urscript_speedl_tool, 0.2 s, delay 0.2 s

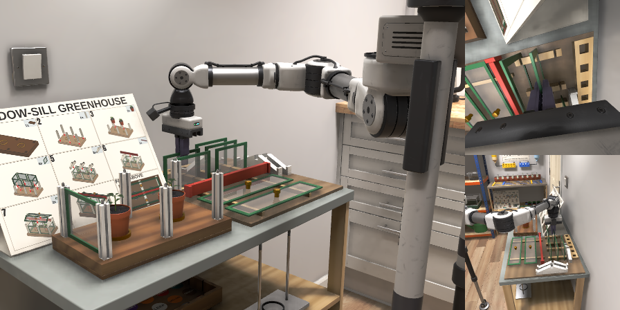R -131 360 1356, -1 100 1, -73 -1 68, 3. Base. Camera 446, 0 25 97, 100 -1 0

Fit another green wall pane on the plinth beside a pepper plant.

speedl(in_tool([0.000, 0.000, -0.102, 0.00, 0.00, 0.00]), a=5)
rq_move(254)
set_base([0.000, 0.000, 0.00])
